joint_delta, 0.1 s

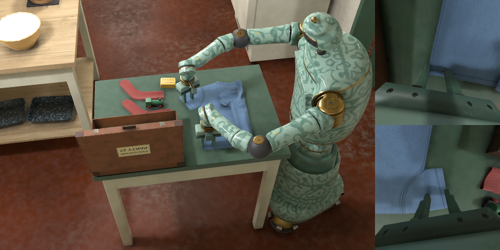R joints 98 6 -111 40 -102 89 -119, 655 -124 24, 0 0 -100, 81 58 0, 35. L joints 91 30 -93 83 112 -98 0, 561 159 21, -1 0 -100, -99 -10 1, 37. Torso joints 252. Base. Camera 613 1314 1542, 2 -64 -77, -100 -1 -2

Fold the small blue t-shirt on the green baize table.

R497501500501500497496500 L497499500500497502500500 B500500500
